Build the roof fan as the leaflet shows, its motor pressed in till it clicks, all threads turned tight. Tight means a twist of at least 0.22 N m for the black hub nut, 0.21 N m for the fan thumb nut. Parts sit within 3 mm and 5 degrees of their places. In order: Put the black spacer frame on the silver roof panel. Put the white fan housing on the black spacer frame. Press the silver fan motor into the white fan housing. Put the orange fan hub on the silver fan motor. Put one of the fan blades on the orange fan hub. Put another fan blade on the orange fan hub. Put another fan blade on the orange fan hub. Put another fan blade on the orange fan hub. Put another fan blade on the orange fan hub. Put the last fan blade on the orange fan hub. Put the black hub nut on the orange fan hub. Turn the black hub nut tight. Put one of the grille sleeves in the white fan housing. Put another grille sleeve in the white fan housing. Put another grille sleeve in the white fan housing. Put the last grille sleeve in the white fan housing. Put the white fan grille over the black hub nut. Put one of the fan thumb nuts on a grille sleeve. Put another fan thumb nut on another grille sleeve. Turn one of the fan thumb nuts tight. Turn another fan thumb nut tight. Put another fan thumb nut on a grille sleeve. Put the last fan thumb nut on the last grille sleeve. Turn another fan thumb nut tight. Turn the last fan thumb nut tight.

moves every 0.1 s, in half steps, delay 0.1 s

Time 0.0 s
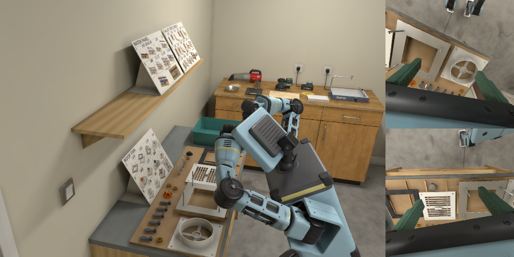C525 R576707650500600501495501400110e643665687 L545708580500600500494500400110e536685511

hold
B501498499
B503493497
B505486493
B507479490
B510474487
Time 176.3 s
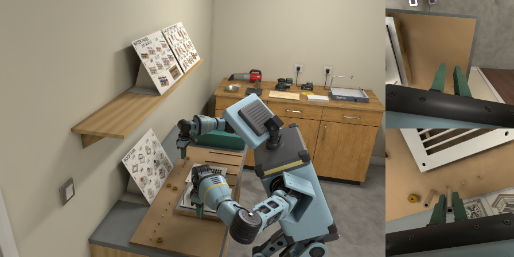C525 R490758706500600500467500406014e564708727 L513740545500600500459500409017e549697478

R502462386498502499500
R501462383498504499500
R503466384e463476454
R503466384500502500500
R503466384499502502500
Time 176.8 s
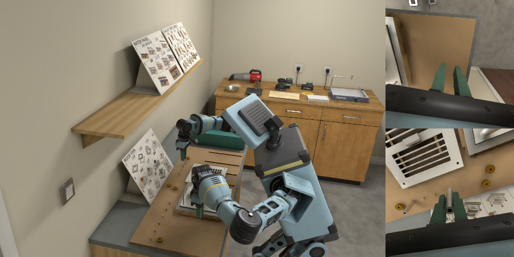C525 R491747677500600500464500407014e555702718 L513740544500600500459500409017e549697478

R503468384498504499500
R503466384498504499500
R504468383e464474424
R502474382499502502500e467474419
R502480382499504502500e469480413
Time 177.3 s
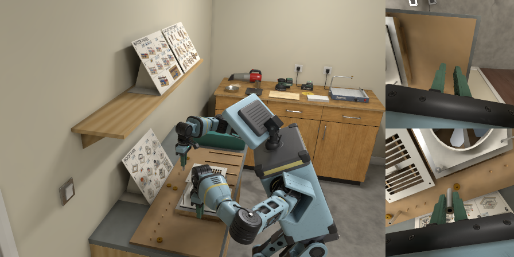C525 R492738645500600500462500407014e545697700 L513740544500600500459500409017e549697478

R502488382e474488412
R503498384500502500500e478494407
R502498389500504500500e484492408
R503500399
R502504424
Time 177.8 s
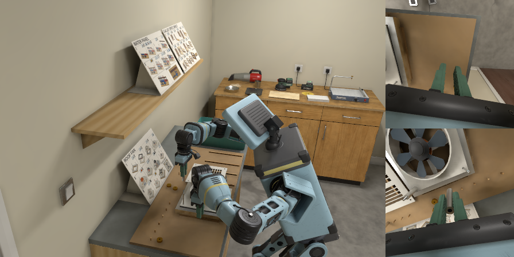C525 R493735614500600500459500409014e538693675 L513740544500600500459500409017e549697478

R501506452
R499506478
hold
hold
hold
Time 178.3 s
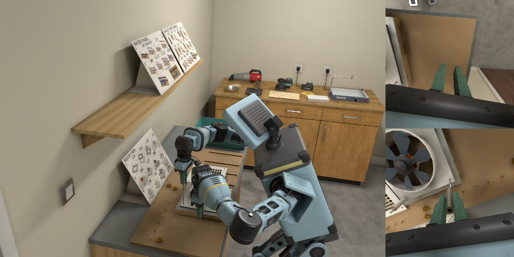C525 R493736602500600500459500409014e538694664 L513740544500600500459500409017e549697478

R500506496
R501512494503502499500
hold
R500502500502500501500
R500500500
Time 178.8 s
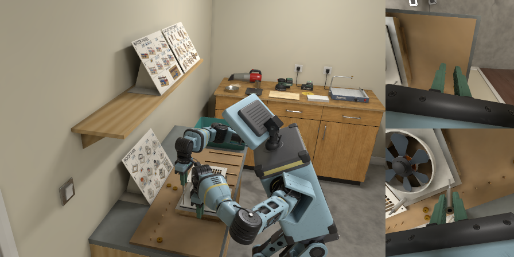C525 R493738601500600501458501409014e537694663 L513740544500600500459500409017e549697478

hold
hold
R500504500
R500508500
R500510500
R500510500
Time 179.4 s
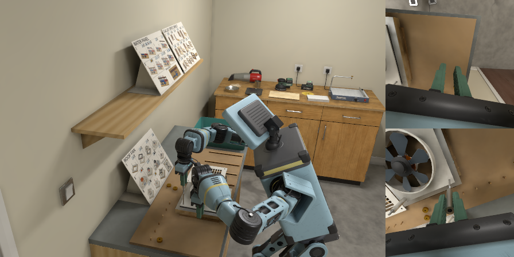C525 R493738601499600501458501409014e537695663 L513740544500600500459500409017e549697478

R500510500
R500510500
hold
R500502500
hold
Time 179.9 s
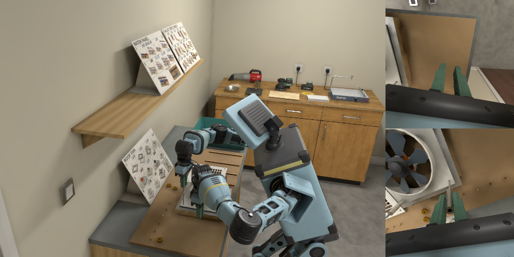C525 R493741601500600501458501409014e537696663 L513740544500600500459500409017e549697478

hold
R500520500
R502542501
R501560503501500498500
R499562502e497526505
R500556500
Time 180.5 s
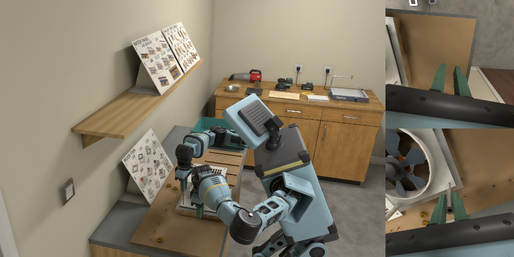C525 R493749602500600501458501409014e536700664 L513740544500600500459500409017e549697478

R500542500
R500530500
R500520500
R502518501
R502518501500500500513
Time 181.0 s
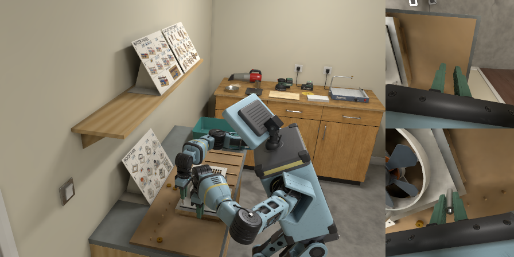C525 R493759601500600501458501409014e536705665 L513740544500600500459500409017e549697478

hold
hold
R500500500
hold
hold
R500478500
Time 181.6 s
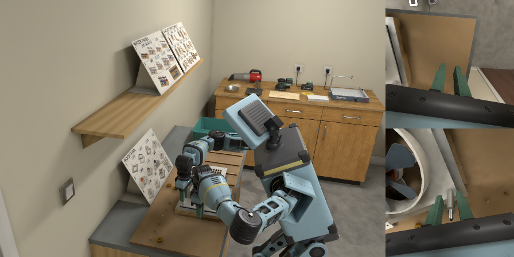C525 R493762602500600501458501409027e536707665 L513740544500600500459500409017e549697478

R500454500
R499424502
R501412514500500500503e506452506
R501426552500502500500e510456546
R499458593e511474582
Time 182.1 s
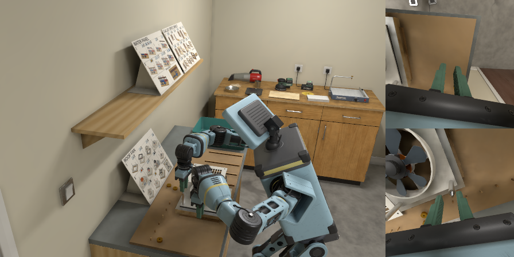C525 R493745604500600501458501409030e537699666 L513740544500600500459500409017e549697478

R499484617500502500500
R499498624498504499500
R500502622
R500504622e531502592
R499504624500502500500
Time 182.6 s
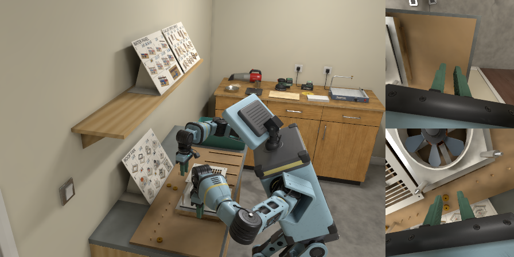C525 R493742635500600501456500410030e541698691 L513740544500600500459500409017e549697478

R499504624500504500500
R500508622501504498500
R499512621501504498500
R499520621e542512561
R500524619500502500500e546512559
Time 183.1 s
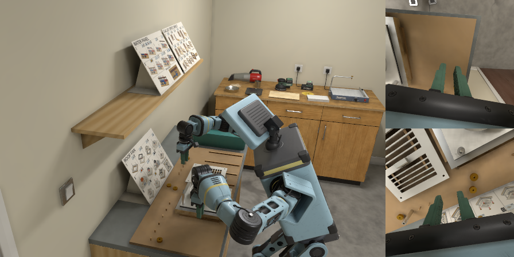C525 R493744668500600500453501412030e552700713 L513740544500600500459500409017e549697478

R500528619501504503500e545512553
R501532620
R500526619500504500500
R500530619
R499528612500502500500
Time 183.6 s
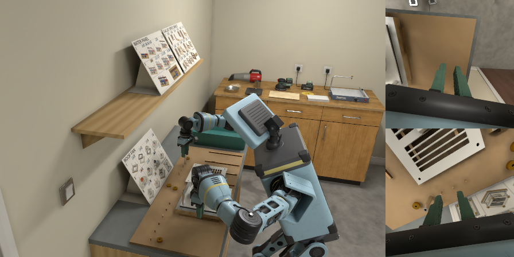C525 R493752700500600500451500413030e563704727 L513740544500600500459500409017e549697478

R499524600502502501500
R500518577502502501500e518506513
R501512552e509500508
R500506526e507496504
Re502498501
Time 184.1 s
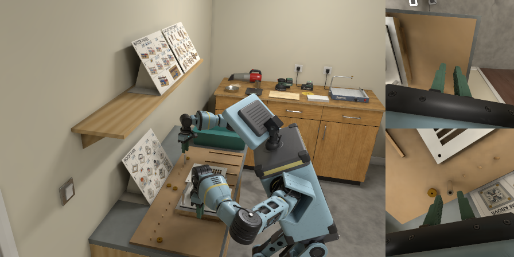C525 R492757721500600500450500414030e569707731 L513740544500600500459500409017e549697478

hold
hold
R501514494
R502532489500502500500
R502544492
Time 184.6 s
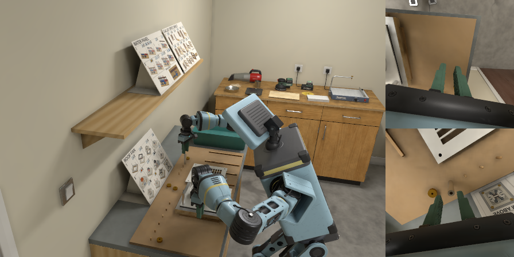C525 R493759721500600500449500414030e569708731 L513740544500600500459500409017e549697478

R501548498
R500546500
R499540502
R500522500
hold
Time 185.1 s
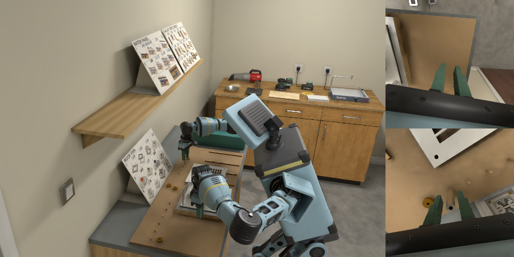C525 R493771720500600500449500414030e569713732 L513740544500600500459500409017e549697478

R500500500
R500500500500500500470
hold
R500500500
hold
hold
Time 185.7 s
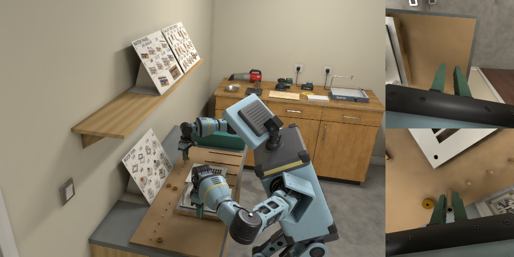C525 R493771720500600500449500414014e569713732 L513740544500600500459500409017e549697478

hold
R500480500
R502458497
R510440473
R520434444500498500500e505466503
R528440416
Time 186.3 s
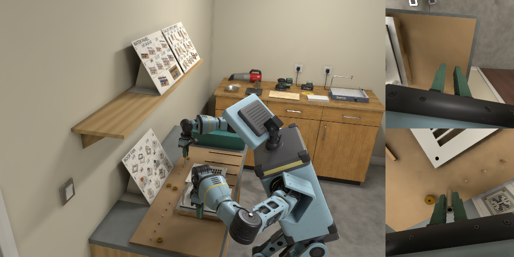C525 R494763718500600500449500414013e570710732 L513740545500600500459500409017e549697478

R534452399498498499500
R536460391498496499500
R537458389
R538458387498498499500e482480484
R538458387498498499500e475474475 Le502496501
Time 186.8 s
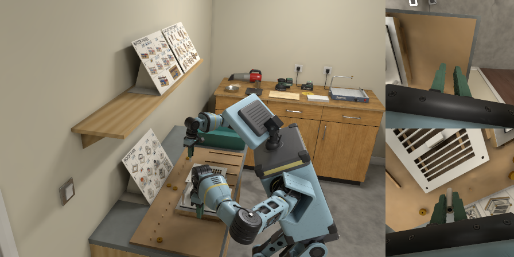C525 R503750693499600500451500413013e569705731 L513740544500600500459500409017e549697478

R539458390499496497500e469470470
R537456389
R537462389498498499500
R538464387498498499500
R541472387498496499500
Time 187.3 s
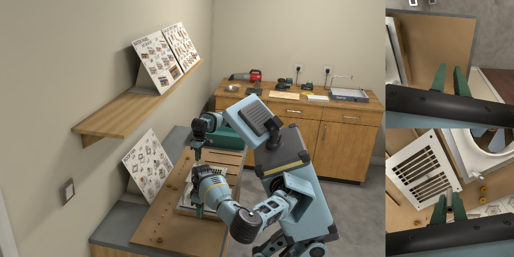C525 R513739663499600500453500412013e561697723 L513740544500600500459500409017e549696478

R540482384e458474439
R540494384498498499500e459472433
R540498384498498499500e456480422
R540502384e459486418
R540500384500496500500
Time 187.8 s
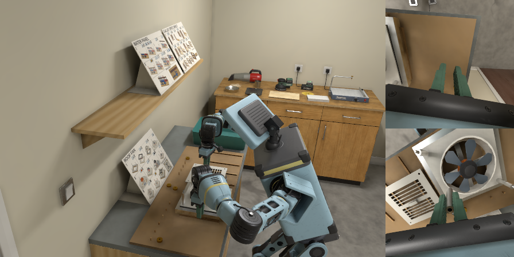C525 R524735632499600500455500411013e549691705 L513741544500600500459500409017e549696478

R540498384
R541500387
R538500392497498501500
R534502402
R527504425498498499500e495488431
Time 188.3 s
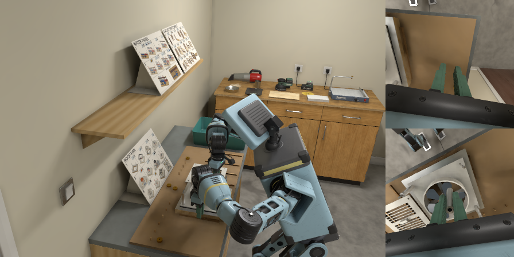C525 R535735602499600500457499410013e541687679 L513740544500600500459500409017e549696478

R518506452500498500500e499490455
R506506478
hold
hold
hold
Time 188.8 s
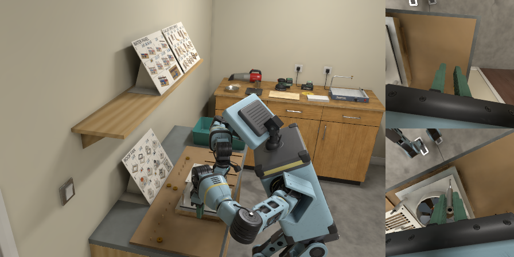C525 R539736590499600499458499409013e540686668 L513740544500600500459500409017e549696478

hold
R498504499
R498508499503500499500
R498510499
R498510499503500499500
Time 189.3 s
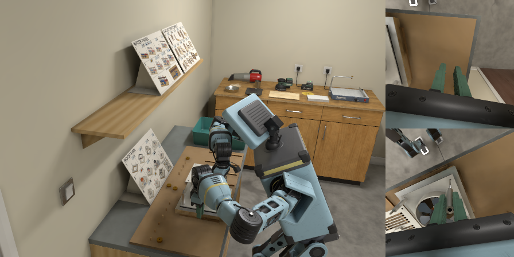C525 R539737590499600500458500409013e540686667 L513740544500600500459500409017e549696478

R498510499
R498510499
R500510500
R500510500
R500506500
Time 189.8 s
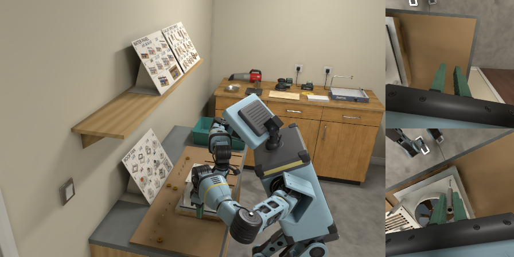C525 R539740590500600501458501409013e539687666 L513740544500600500459500409017e549696478

hold
hold
R499520502
R499542502
R499560502
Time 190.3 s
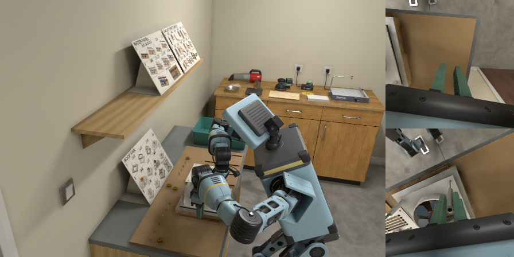C525 R539743590500600501458501409013e539689667 L513740544500600500459500409017e549696478

R499564502
R499556502502500501500
R499542502
R499530502
R499522502
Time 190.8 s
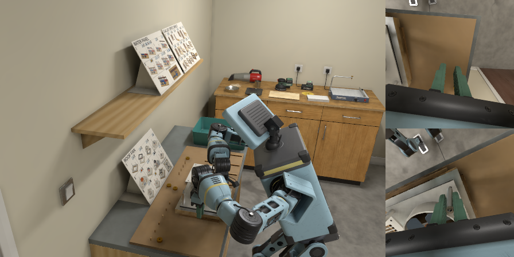C525 R539757590500600501458501409013e537696666 L513740544500600500459500409017e549696478

R498520503
R498518503500500500514
R498510503
R499504502
hold
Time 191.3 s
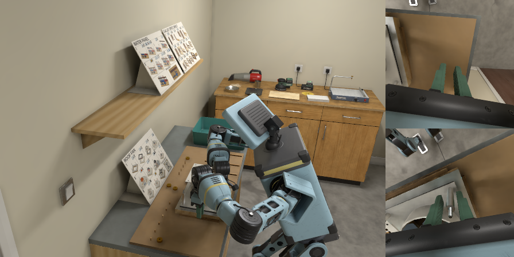C525 R538761591500600501458501409027e537699667 L513740545500600500459500409017e549696478

R501500498
hold
hold
hold
R500478500e504478498
R500452500e506466501
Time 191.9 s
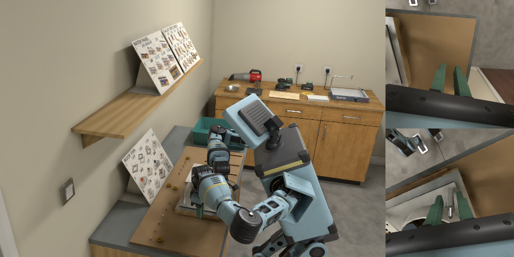C525 R539761590500600501458501409027e537699667 L513740544500600500459500409017e549696478

R500422504500498500500
R498408518500490500505
R495430558500470500500
R489462599500450500500
R484488622498440499500
